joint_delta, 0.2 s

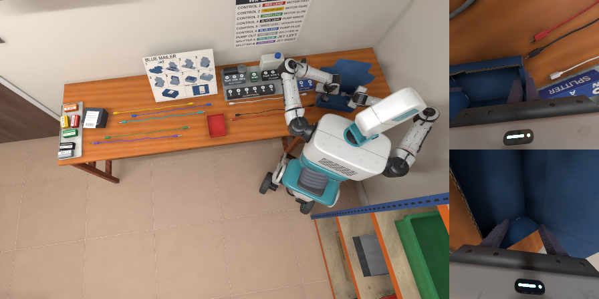R joints 99 14 -111 102 -127 74 11, 558 -28 863, 64 -4 -77, 77 -2 64, 83. L joints 104 36 -115 110 -95 70 88, 468 161 831, 18 4 -98, -25 97 0, 9. Torso joints 300. Base. Camera -551 351 2217, 28 14 -95, 44 -90 0

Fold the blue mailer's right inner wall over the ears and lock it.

R495510489511476491504500 L495498497496500499502491 B500500500
